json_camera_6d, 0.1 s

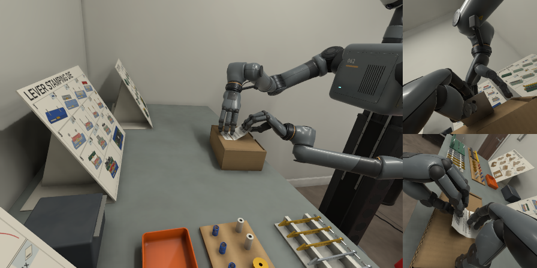R 115 -30 820, -10 88 45, -23 42 -88, 67, tips 17 5 124, 27 88 124, 6 89 124, -16 89 121. L 170 -27 783, -94 30 17, 35 84 43, 0, tips 17 -41 123, 24 -54 124, 6 -54 123, -13 -55 121. Base. Camera 369, 11 -92 -38
{"right": {"position": [0.115, -0.030, 0.820], "rotation": [0.969, 0.194, -0.155, -0.225, 0.423, -0.877], "gripper": 0.067, "thumb": [0.017, 0.005, 0.124], "index": [0.027, 0.088, 0.124], "middle": [0.006, 0.089, 0.124], "ring": [-0.016, 0.089, 0.121]}, "left": {"position": [0.170, -0.027, 0.783], "rotation": [0.012, -0.460, 0.888, 0.345, 0.835, 0.428], "gripper": 0.000, "thumb": [0.017, -0.041, 0.123], "index": [0.024, -0.054, 0.124], "middle": [0.006, -0.054, 0.123], "ring": [-0.013, -0.055, 0.121]}, "base": [0.000, 0.000, 0.000]}

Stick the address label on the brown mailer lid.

{"right": {"position": [0.115, -0.019, 0.826], "rotation": [0.970, 0.189, -0.154, -0.224, 0.439, -0.870], "gripper": 0.067, "thumb": [0.017, 0.005, 0.124], "index": [0.028, 0.089, 0.125], "middle": [0.006, 0.088, 0.124], "ring": [-0.016, 0.089, 0.121]}, "left": {"position": [0.169, -0.027, 0.783], "rotation": [0.012, -0.460, 0.888, 0.345, 0.835, 0.428], "gripper": 0.000, "thumb": [0.018, -0.047, 0.121], "index": [0.024, -0.050, 0.122], "middle": [0.006, -0.052, 0.122], "ring": [-0.013, -0.054, 0.121]}, "base": [0.000, 0.000, 0.000]}
